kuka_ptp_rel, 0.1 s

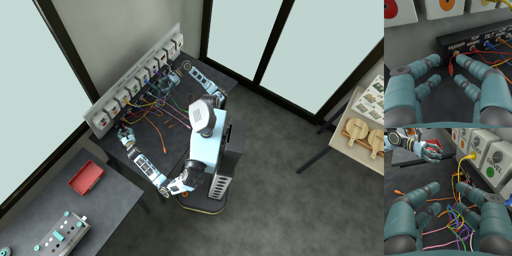R joints -19 39 48 118 105 -84 40, 405 -358 253, 58 70 -42, 77 -64 0, 22, tips 19 -19 131, 19 19 131, -19 19 131, -19 -19 131. L joints 23 8 -32 88 49 -36 60, 596 -54 122, 61 -73 -32, -77 -64 0, 22, tips 19 19 131, 19 -19 131, -19 -19 131, -19 19 131. Torso joints 663. Base. Camera 24 626 1731, 8 -45 -89, -98 -22 3

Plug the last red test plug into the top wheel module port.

R: PTP_REL {A1 -0.02, A2 -0.01, A3 0.02, A4 0.06, A5 -0.01, A6 0.01, A7 0.03}
L: PTP_REL {A1 1.52, A2 -1.44, A3 -0.82, A4 -4.46, A5 2.28, A6 2.18, A7 -2.68}
L: GRIP(22.7)
